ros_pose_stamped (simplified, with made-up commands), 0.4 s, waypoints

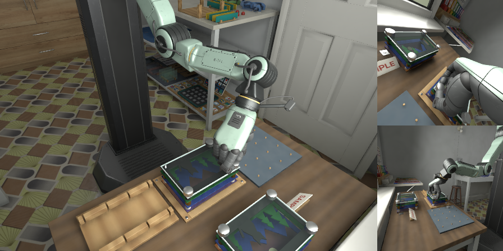R 730 -9 790, 0 0 -100, 31 -95 0, 10, tips 22 36 129, 23 75 131, 8 54 84, -13 50 74. Base. Camera 1058 -388 1304, -65 45 -61, 57 83 1
pose: {position: {x: 0.7302, y: -0.0088, z: 0.7896}, orientation: {x: -0.988, y: -0.157, z: -0.001, w: 0.001}}
gripper: {position: 0.0095}
thumb: {thumb_x: 0.0220, thumb_y: 0.0360, thumb_z: 0.1289}
index: {index_x: 0.0235, index_y: 0.0751, index_z: 0.1314}
middle: {middle_x: 0.0082, middle_y: 0.0542, middle_z: 0.0841}
ring: {ring_x: -0.0134, ring_y: 0.0502, ring_z: 0.0740}
base: {forward: 0.0000, left: 0.0000, turn_left: 0.000}

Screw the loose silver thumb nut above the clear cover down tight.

pose: {position: {x: 0.7309, y: -0.0084, z: 0.7890}, orientation: {x: -0.988, y: -0.157, z: -0.001, w: 0.001}}
gripper: {position: 0.0142}
thumb: {thumb_x: 0.0170, thumb_y: 0.0339, thumb_z: 0.1284}
index: {index_x: 0.0295, index_y: 0.0783, index_z: 0.1307}
middle: {middle_x: 0.0082, middle_y: 0.0542, middle_z: 0.0843}
ring: {ring_x: -0.0134, ring_y: 0.0502, ring_z: 0.0733}
